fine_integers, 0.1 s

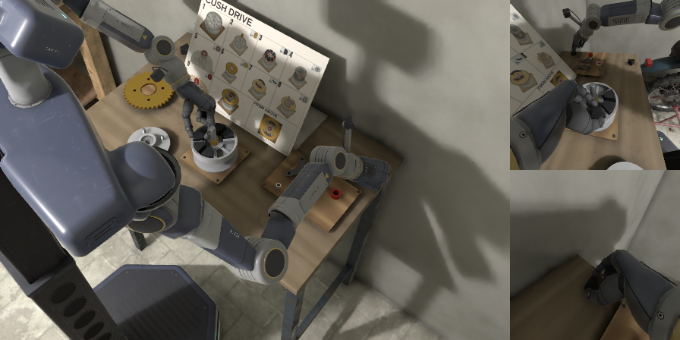R 668 -318 28, 45 27 -85, 51 -86 0, 16, tips 15 25 124, 15 68 126, 7 43 74, -10 41 66, -21 39 59. L 388 56 88, -42 -34 -84, -59 81 -3, 13, tips 15 -28 125, 15 -67 125, 7 -45 62, -10 -43 56, -22 -42 51. Base. Camera -115 -685 1226, 39 40 -83, 72 -69 0
66838,-31771,2761,-27822,-7676,-7927,1586,1538,2481,12445,1506,6819,12597,651,4315,7445,-967,4051,6601,-2145,3929,5939,38757,5637,8809,7906,-24701,2715,1325,1532,-2777,12460,1477,-6728,12511,659,-4474,6248,-992,-4316,5580,-2175,-4170,5066,0,0,0

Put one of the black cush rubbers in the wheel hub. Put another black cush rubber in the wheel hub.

66849,-31766,2755,-27822,-7675,-7927,0,1538,2881,12444,1606,6119,12597,647,4317,7457,-968,4057,6558,-2121,3924,5875,38750,5641,8804,7905,-24701,2718,1657,1532,-2477,12459,1477,-7028,12511,659,-4477,6240,-1003,-4341,5563,-2137,-4171,5064,-5,-4,-3
